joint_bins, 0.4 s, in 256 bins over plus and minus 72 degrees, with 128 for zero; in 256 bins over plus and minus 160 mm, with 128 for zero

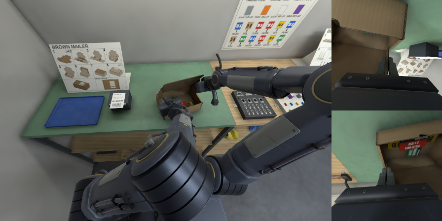R joints 10 11 3 115 -22 22 -1, 491 -274 135, 52 9 -85, -11 99 4, 2. L joints -89 62 -43 109 -67 34 134, 458 -68 125, 86 21 -47, -27 96 -6, 10. Torso joints 511. Base. Head -9 56. Camera 41 -13 652, 55 -9 -83, -16 -99 0

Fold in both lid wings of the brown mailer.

136 127 130 141 131 103 121 0 124 148 133 133 96 147 174 1 127 128 128 128 128 128
